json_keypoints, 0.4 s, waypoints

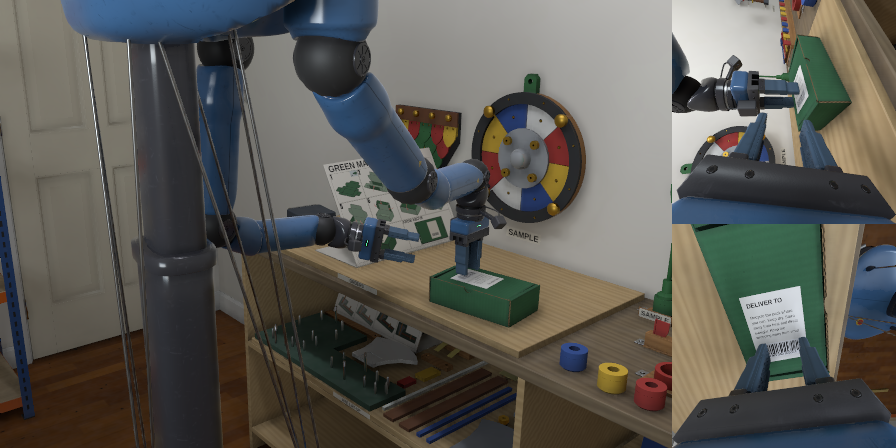R 604 58 108, 1 0 -100, -96 -28 -1, 42. L 503 146 147, 78 -61 -17, -6 20 -98, 47. Base. Camera -452 -1154 685, 48 83 -29, 87 -50 0
{"right": {"points": [603.7, 57.5, 227.7, 634.0, 66.4, 107.9, 574.9, 49.0, 107.5]}, "left": {"points": [409.4, 218.3, 167.7, 500.8, 152.4, 114.3, 504.6, 138.8, 180.1]}, "base": [0.0, 0.0, 0.000]}

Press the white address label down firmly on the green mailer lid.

{"right": {"points": [603.6, 57.6, 207.5, 633.8, 66.6, 87.7, 574.6, 49.3, 87.3]}, "left": {"points": [409.8, 218.5, 166.9, 501.3, 152.5, 113.8, 504.9, 138.9, 179.6]}, "base": [-0.2, 0.1, 0.000]}
